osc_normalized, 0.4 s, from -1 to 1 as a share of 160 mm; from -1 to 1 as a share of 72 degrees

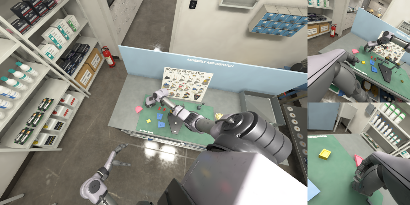R 466 -294 63, 0 0 -100, 65 76 0, 19, tips 15 31 124, 22 65 125, 5 64 125, -12 42 56, -28 40 51. L 298 94 245, -50 -67 -55, -86 47 21, 96, tips 15 12 123, 26 -105 124, 5 -106 125, -16 -106 122, -40 -102 103. Base. Head -48 66. Camera 200 -44 962, 27 -30 -91, -74 -67 0

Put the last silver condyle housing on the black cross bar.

[-0.186, -0.077, 0.499, -0.003, 0.001, -0.326, 0.93, 0.015, 0.082, -0.044, 0.000, -0.042, -0.014, 0.000, -0.043, -0.019, -0.001, 0.007, 0.001, 0.000, 0.000, 0.000, 0.000, 0.000, 0.000, 0.000, 0.000, 0.000, -1.00, 0.000, 0.000, 0.000, 0.000, 0.000, 0.000, 0.000, 0.000, 0.000, 0.000, 0.000, 0.000, 0.000, 0.000, 0.000, 0.000, 0.000, 0.000, 0.000, 0.000]
